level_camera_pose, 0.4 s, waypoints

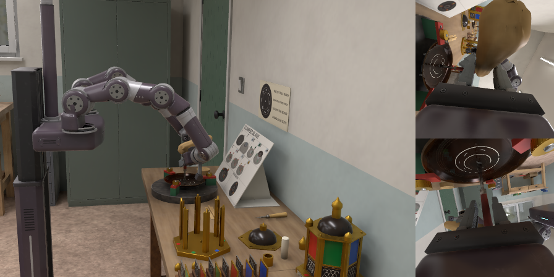R -80 514 1822, -42 45 79, -88 0 -47, 33. L -34 447 1943, 29 1 -96, 0 -100 -1, 42. Base. Camera 1470, 1 22 98, 100 -3 0
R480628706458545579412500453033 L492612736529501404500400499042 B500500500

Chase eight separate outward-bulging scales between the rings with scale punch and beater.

R480628705506546589400501506033 L491612736529501404499400498033
